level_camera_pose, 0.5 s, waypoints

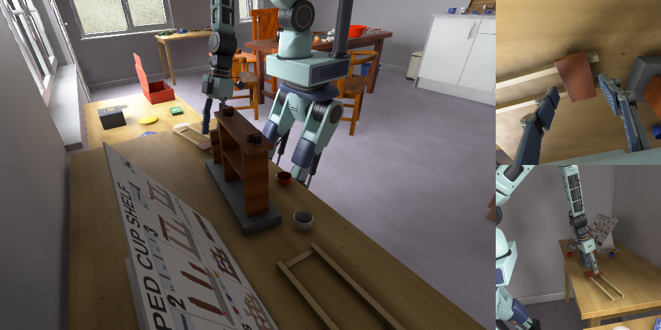R -143 396 841, -22 95 -21, 67 -1 -74, 68. Base. Camera 459, -3 54 84, 100 5 0
R464599460478595479567499426068 B500500500

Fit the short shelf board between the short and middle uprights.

R463605459478595479567499426068
